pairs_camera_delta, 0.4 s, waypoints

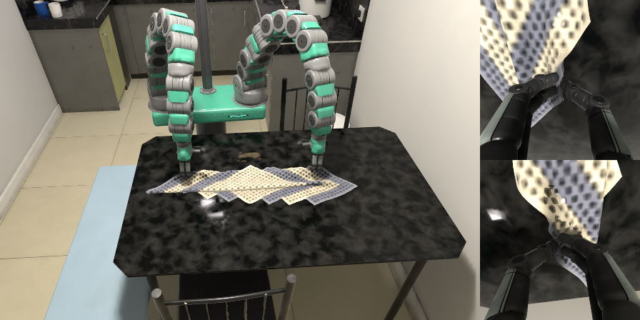R -221 52 1496, 0 78 62, -3 62 -78, 0, tips 0 -10 145, 12 6 147, -12 7 147. L 317 23 1520, 1 77 63, -2 -63 77, 1, tips 0 8 146, 12 -10 147, -12 -9 146. Camera 1818, -1 -76 -65

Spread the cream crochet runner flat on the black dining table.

R: position x=+34 y=+12 z=-65 thumb thumb_x=+0 thumb_y=+16 thumb_z=-8 index index_x=+0 index_y=-12 index_z=-5 middle middle_x=+0 middle_y=-13 middle_z=-6 | L: position x=+37 y=+13 z=-65 rotation rx=+0.1 ry=-0.4 rz=-0.2 grip=-1 thumb thumb_x=+0 thumb_y=-17 thumb_z=-9 index index_x=+0 index_y=+14 index_z=-6 middle middle_x=+0 middle_y=+12 middle_z=-5
